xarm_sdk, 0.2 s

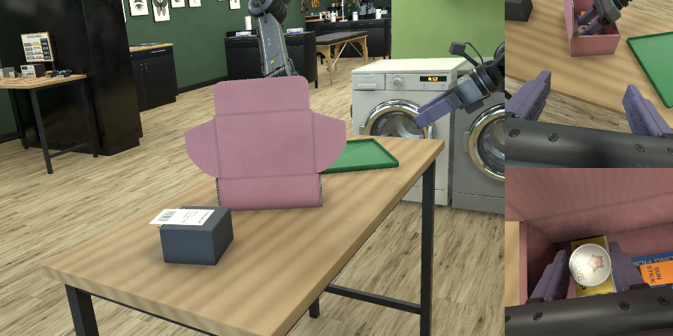R 530 -215 60, 59 31 -74, 46 -89 0, 52. L 440 77 207, 19 -82 -54, -98 -19 -4, 94. Base. Camera 1542 353 460, -79 -53 -30, -53 84 -9
right.set_servo_cartesian([530.3, -215.1, 60.0, -179.7, -42.0, 27.3])
right.set_gripper_position(467)
left.set_servo_cartesian([439.7, 76.6, 207.3, -175.3, -57.0, -82.7])
left.set_gripper_position(850)
base.move(0.0, 0.0, 0.0)

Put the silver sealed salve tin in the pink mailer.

right.set_servo_cartesian([530.3, -215.1, 56.0, -179.9, -41.9, 27.3])
right.set_gripper_position(594)
left.set_servo_cartesian([439.8, 76.3, 207.4, -175.3, -57.1, -82.7])
